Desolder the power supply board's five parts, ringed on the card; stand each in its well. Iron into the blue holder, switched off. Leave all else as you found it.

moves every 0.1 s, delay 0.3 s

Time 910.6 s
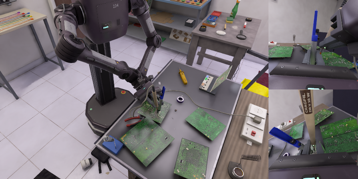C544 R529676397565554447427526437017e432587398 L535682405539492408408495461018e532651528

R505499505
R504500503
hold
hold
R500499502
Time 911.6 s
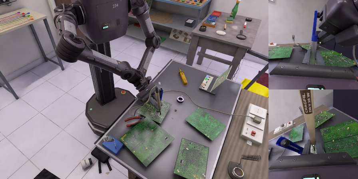C544 R532675394565554446427526437017e433587398 L534684404539493408408498461018e531651527

R492472482499510500500 L500491503
R503476488499507500500e502502501 L500490504
R513482496500504500500e512501503 L501491505
R519488502 L501491506
R513499503 L500493505
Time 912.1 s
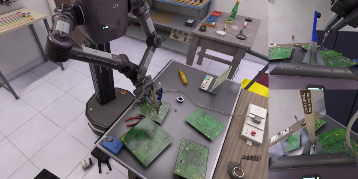C544 R526661385557554438419526448017e423585395 L533682405539495408408499461018e533650528

R504508503 L499495503
R500518502499500500500 L499497501500500499500
R499526501
R498531501
R498531501
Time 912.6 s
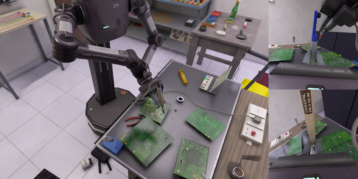C544 R533658384555554436417527451017e429586397 L534678407539495408408499461018e535649531

R498526501
R498519501
R497512501
R497508501
hold
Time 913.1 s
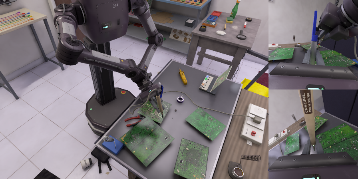C544 R533671384556555438417529452017e432590398 L534680407539497408408500461018e535649531

hold
R498497500
R497489501496499502500 L499490499
R493489502496495502500 L499494500496500501500
R490494505497491501500 L501501502497500502500
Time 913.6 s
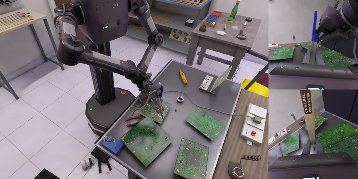C544 R533672384556555438417529452017e432590398 L534680407539497408408500461018e535649531

R489498510499489500500 L502506504497500504500
R489503515500489500500e488490497 L502508505496500505500
R493510523500493500500e495506500 L502507504496500504500
R498516529 L501505502497500503500
R500515528 L501503502
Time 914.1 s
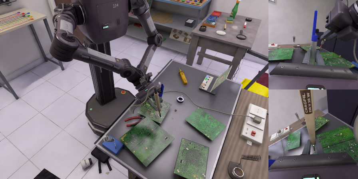C544 R530668386562554443423526442017e428584396 L534679408539493408408495461018e534650531

R499511521 L501501502499500501500
R496508515
R496505509
R498502505
hold
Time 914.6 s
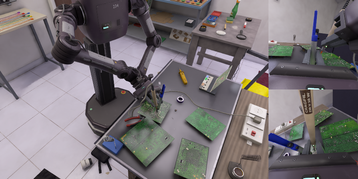C544 R528676399565554447427526437017e430588397 L535682409539490409408489462018e532651531

hold
hold
hold
hold
R499501500 L500499501
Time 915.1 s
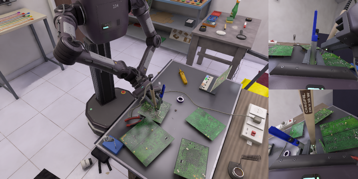C544 R527677402565554447427526437017e431589397 L535682409539490409408488462018e532651531

R499503501
R499504502
R499503502
hold
R499501501
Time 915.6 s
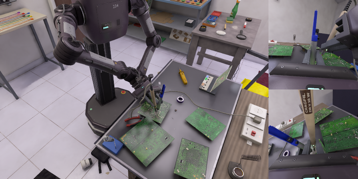C544 R527678401565554447427526437017e431590397 L535682409539490409408488462018e532651531

hold
hold
hold
hold
hold
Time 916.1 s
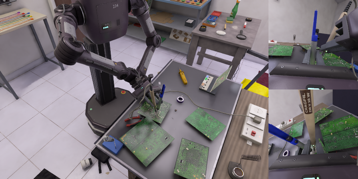C544 R527679402565554446427526437017e431590397 L535682409539490409408488462018e532651531

hold
hold
hold
hold
hold
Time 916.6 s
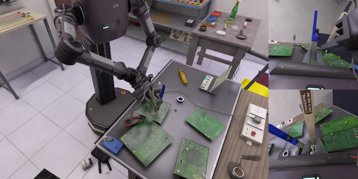C544 R527679402565554446427526437017e431590397 L535682409539490409408488462018e532651531

hold
hold
hold
hold
hold
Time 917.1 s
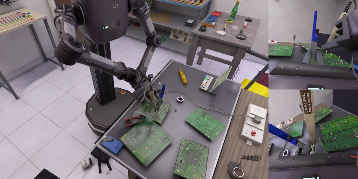C544 R527679402565554447427526437017e431590397 L535682409539490409408488462018e532651531

hold
hold
hold
hold
hold
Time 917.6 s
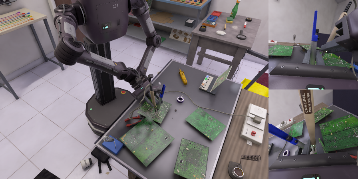C544 R527679402565554447427526437017e431590397 L535682409539490409408488462018e532651531

hold
hold
R500496498 L497499498501500499500
R501492493 L495500495503500497500
R504490485 L492501493505500494500
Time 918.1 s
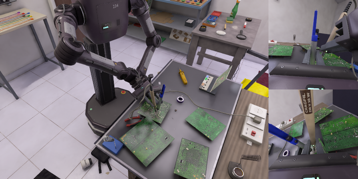C544 R527679402565554447427526437017e431590397 L535682409539490409408488462018e532651531

R506491480 L491501493506500493500
R506494487 L494504496504500495500
R504497498 L498506500
R504499504 L499504502
R505499505
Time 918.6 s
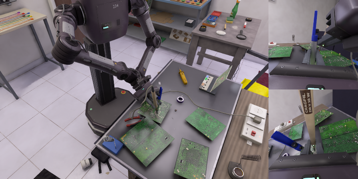C544 R528676396565554447427526437017e429588397 L532683406539494408408498461018e532651529

R504499503
hold
hold
R495489496500501500500 L499501501
R489477488500503500500 L499498501
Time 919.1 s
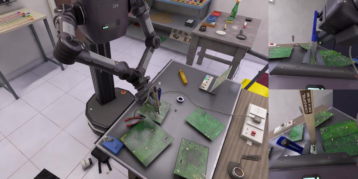C544 R531675396565554446427526437017e430589397 L532684405539493408408499461018e531652528

R485470481500508500500 L500495502501500500500
R485469478500511500500 L501492503
R496472483499510500500 L504491505
R509477490499507500500e509504502 L506491506
R521484498500504500500 L508492507
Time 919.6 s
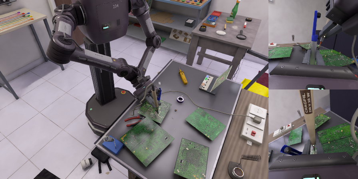C544 R527667390562554443423526442017e424587395 L532683405539494408408500461018e532651529

R526489503 L507492507
R518499505 L505494505
R508508504 L503495503
R502517502 L501497502
R499525501
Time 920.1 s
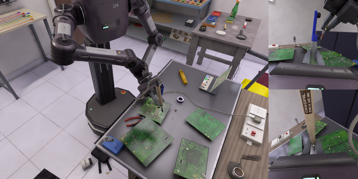C544 R533657386555554436417526451017e428589396 L535679408539494408408500461018e536649532

R498532501
R498532500
R497526500
R497519500
R497513500
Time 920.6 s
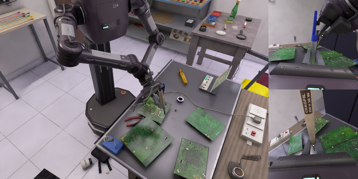C544 R536666387556555437417528451017e431592398 L536679409539496408408500461018e537648533

hold
L499492500
hold
R497506499
R497498499
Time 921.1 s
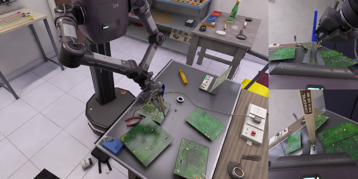C544 R536672387556555439418530452017e433594398 L536680409539497408408500461018e537648533

R496490500495500503500
R492491501495496502500 L500496501496500501500
R490494505497491501500 L501503503497500502500
R488499509498488501500 L502507504497500504500
R489503515500489500500 L501509505497500504500
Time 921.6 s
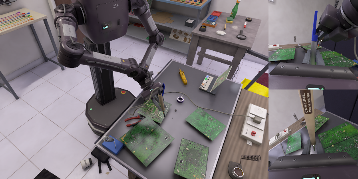C544 R535669387555555438417528451017e432593398 L536678409539495408408500461018e537648533

R493511524500493500500e504495501 L502508504497500504500
R498515530 L501506504498500503500
R500515527 L501504503499500502500
R498512521 L501502502499500502500
R496507514
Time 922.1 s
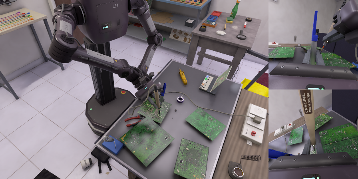C544 R530671393565554447427526437017e428586396 L537681410539491408408491462018e534650533

R496505510 L499500501
hold
hold
hold
R499499500
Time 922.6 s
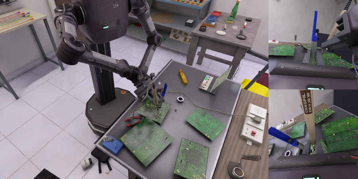C544 R529677404565554447427525437017e433590398 L538682411539491409408488462018e534650533

hold
hold
R500501501
R500503501
R499504501500500499500
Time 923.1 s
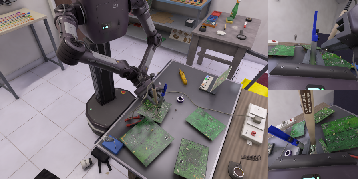C544 R529677404565554447427525437017e433590398 L538682411539491409408488462018e534650533

R498503502
hold
hold
hold
hold
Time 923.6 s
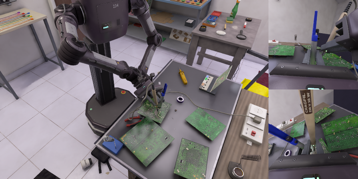C544 R529679404565554447427526437017e434590398 L538682411539491409408488462018e534650533

hold
hold
hold
hold
hold
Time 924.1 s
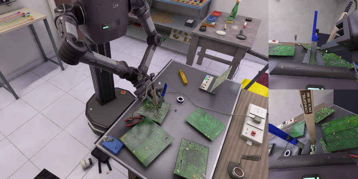C544 R529679404565553446427526437017e434590398 L538682411539491409408488462018e534650533

hold
hold
hold
hold
hold
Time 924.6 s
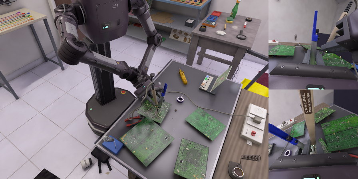C544 R529679404565553446427526437017e434590398 L538682411539491409408488462018e534650533

hold
hold
hold
hold
hold
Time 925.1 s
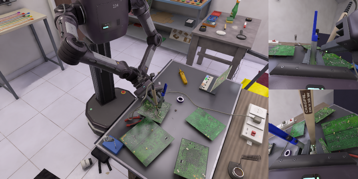C544 R529679404565554447427526437017e434590398 L538682411539491409408488462018e534650533

hold
hold
L499499500500500499500
R500496498 L497500498501500498500
R501491494 L495500495502500497500
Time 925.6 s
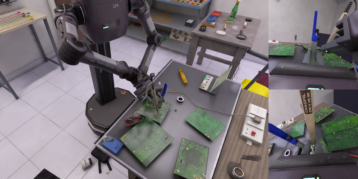C544 R529679404565554447427526437017e434590398 L538682411539491409408488462018e534650533

R504489485 L492500493504500494500
R506492479 L490502493506500493500
R505495486 L493505496504500496500
R504497497 L498506500
R505499504 L500505502501500499500
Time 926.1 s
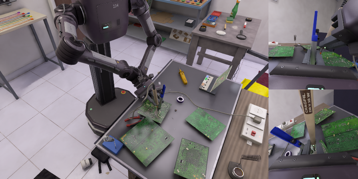C544 R530676401565554447427526437017e432589398 L536683409539492408408495461018e533651531

R506500505
R504500504
L500505501502500500500
hold
hold
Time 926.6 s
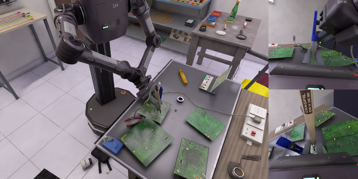C544 R533675398565554447427526437017e433589398 L534684408539492408408499461018e532651530

R495489496500501500500 L499502501
R489478488500504500500 L499500501
R484470480500508500500 L499497501e506496499
R483470476500511500500 L500494502
R492472481499510500500 L500491503
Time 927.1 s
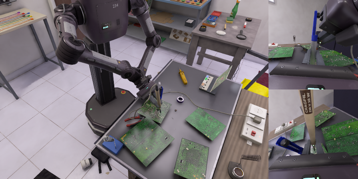C544 R532674397565554446426526437017e432589398 L534684408539492408408499461018e532651530

R502477489499507501500 L500491505
R513482496e512504503 L501491506
R519488502500501500500e518502505 L501491506
R514498504 L500492504
R504508503 L499495503
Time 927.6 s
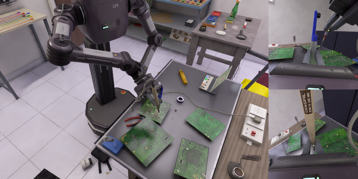C544 R528659387556554437418526450017e423589395 L534681408539494408408500461018e535649531

R500517501
R498526501
R498531501 L499495500
R498532500
R498526500
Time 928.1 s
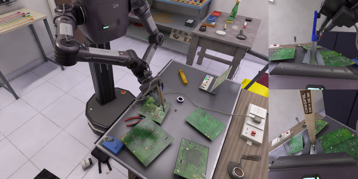C544 R534660388555555437417527451017e429591397 L534679410539495408408500461018e537649533

R498519500
R497512500
hold
L499492499
hold
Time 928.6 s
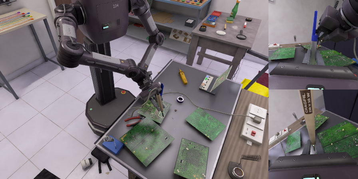C544 R534672388556555439418529451017e432593398 L535679411539496408408500461018e537648534

R497506499
R497498500
R496490500 L499493500
R493491502496496502500 L500496501496500501500
R490494504497491501500 L501503503497500502500
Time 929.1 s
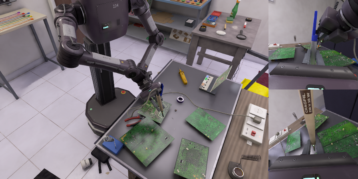C544 R534672388556555439418530451017e431593398 L534680410539496408408500461018e537649533

R488499509498488500500e491476496 L502508504497500504500
R489502515499489500500 L502510505497500505500
R493510524 L501507504497500504500
R498516530500498500500 L501506504498500503500
R499516527 L501504503499500502500
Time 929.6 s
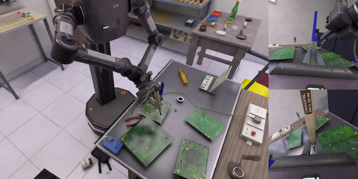C544 R530668389562554443423526441017e427586396 L535679411539492408408495461018e536649533

R498511521 L501502502
R497507515
R497505509
R498502504
R499500502
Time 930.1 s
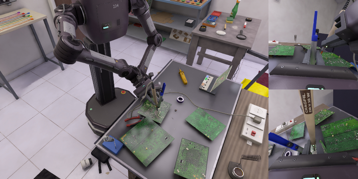C544 R528675403565554447427526437017e431589397 L536682412539490409408489462018e534650534

hold
hold
hold
R499501500 L499499501499500500500
R499504501
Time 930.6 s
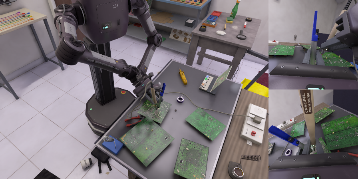C544 R528677405565554447427526437017e432590398 L536682412539490409408489462018e534651534

R499504502 L500500501499500500500
R499503502
hold
hold
hold
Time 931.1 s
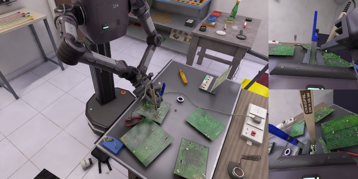C544 R527679405565554447427526437017e433590398 L536682412539489409408488462018e533651533

hold
hold
hold
hold
hold
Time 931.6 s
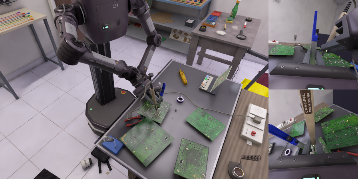C544 R527679405565554447427526437017e433590398 L536682412539489409408488462018e533651533

hold
hold
hold
hold
hold
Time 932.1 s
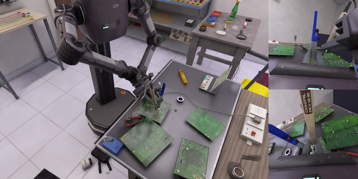C544 R527679405565554447427526437017e433590398 L536682412539489409408488462018e533651533

hold
hold
hold
hold
hold
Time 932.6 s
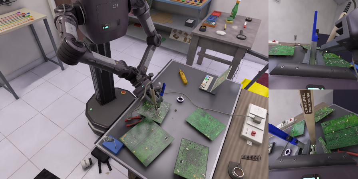C544 R527679405565554447427526437017e433590398 L536682412539489409408488462018e533651533

hold
hold
hold
R499500500 L499499500
R500496498 L497499497501500499500
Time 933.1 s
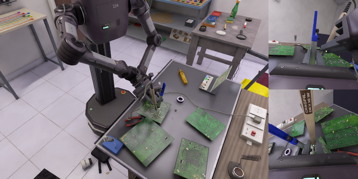C544 R527679405565554447427526437017e433590398 L536682412539489409408488462018e533651533

R501492493 L495500495503500497500
R504490485 L492500494505500494500
R506491480 L490502493506500493500
R505495488 L493505496504500495500
R503498498 L498507500
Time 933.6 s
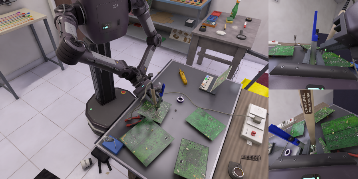C544 R528677404565554447427526437017e432590398 L535682411539490408408491462018e533651532

R504498504 L500505502500500500500
R506499504
hold
R502499502
hold
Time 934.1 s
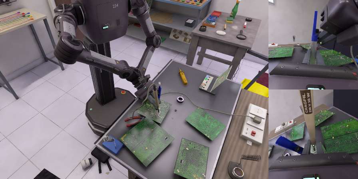C544 R531675399565554447427526437017e432589398 L532684409539491408408499461018e532651530

hold
R495489495500501500500 L499502501
R489478488500504500500 L499499501
R484470481500508500500e478494495 L499496502
R483469478499511500500e481499496 L500493504
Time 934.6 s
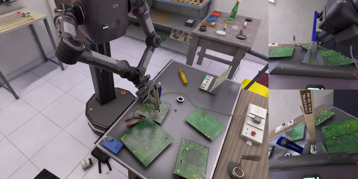C544 R531675399565554447427526437017e432589398 L532684409539492408408499461018e532651530

R493471484499510500500 L501491506
R505477492500507500500 L502491508
R515483499500504500500 L503491509
R521489505 L502492508
R515499506 L501494507
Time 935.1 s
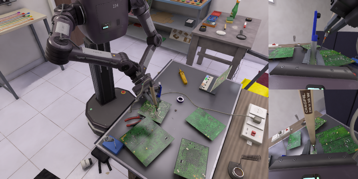C544 R525661390557554438419526448017e423588395 L533681410539493408408500461018e534650532

R505509505 L501495505
R500518503
R499525502
R499531501
R498531501
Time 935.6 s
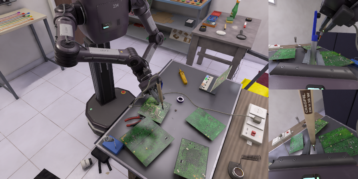C544 R533659391555554437417527451017e429593397 L534679414539494408408500461018e537649536

R498525501
R497519500
hold
hold
R497507501
